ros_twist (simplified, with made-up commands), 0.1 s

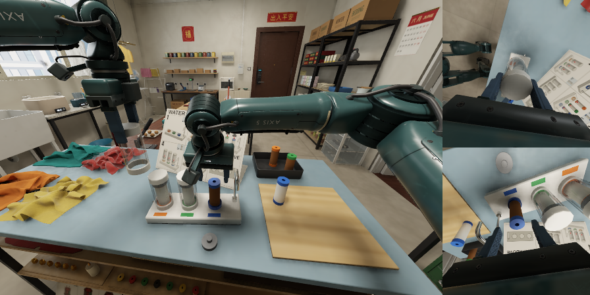R 454 -16 164, 34 -7 -94, 20 98 0, 63. L 476 186 297, -1 0 -100, 100 -7 -1, 55. Base. Head -5 28. Camera 120 -8 432, 88 -8 -46, -9 -100 0

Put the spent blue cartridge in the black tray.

right_twist: {linear: {x: 0.051, y: -0.005, z: -0.091}, angular: {x: 0.00, y: 0.00, z: 0.00}}
right_gripper: {position: 0.063}
left_twist: {linear: {x: 0.000, y: 0.000, z: 0.000}, angular: {x: 0.00, y: 0.00, z: 0.00}}
left_gripper: {position: 0.045}
cmd_vel: {linear: {x: 0.000, y: 0.000}, angular: {z: 0.00}}
head: {pan: 0.00, tilt: 0.00}
